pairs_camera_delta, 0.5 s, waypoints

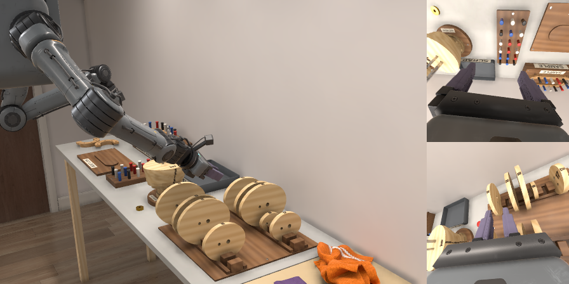R 7 100 1731, 62 38 69, 48 52 -71, 24. L -358 -82 2151, 36 85 39, -33 -27 90, 94. Base. Camera 818, -4 -95 -30

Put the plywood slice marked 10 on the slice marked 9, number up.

R: position x=+84 y=+52 z=-14 rotation rx=-15.6 ry=+2.6 rz=-7.5 | L: position x=+0 y=+0 z=+0 | base forward=+0 left=+0 turn_left=+0.0
